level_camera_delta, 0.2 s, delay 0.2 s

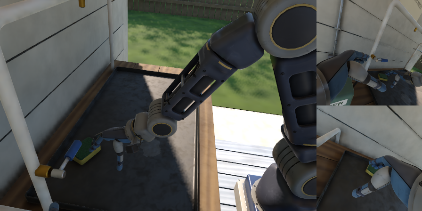R -114 494 444, -28 94 -20, -84 -14 52, 81, tips 13 -10 103, 17 88 105, 3 90 105, -11 90 102. L -86 343 182, 10 28 95, 98 15 -15, 81, tips 13 10 103, 18 -89 104, 3 -89 105, -11 -90 102. Camera 635, 4 57 82, 100 -7 0

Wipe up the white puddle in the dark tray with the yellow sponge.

done
